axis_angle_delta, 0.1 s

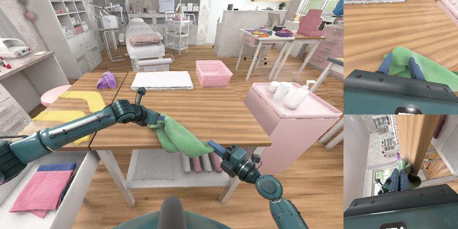R 447 -155 847, 80 58 -10, -5 -10 -99, 3. L 584 66 876, 64 -43 -64, -54 -84 2, 45. Base. Head 0 40. Camera 114 0 1281, 77 0 -64, 0 -100 0

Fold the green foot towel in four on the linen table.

right position: 0.0 0.0 0.0; rotation: -0.39 -0.48 0.79 0.1; gripper: 0.0
left position: -1.6 0.9 2.8; rotation: 0.10 -0.40 -0.91 0.1
base: 0.0 0.0 0.0
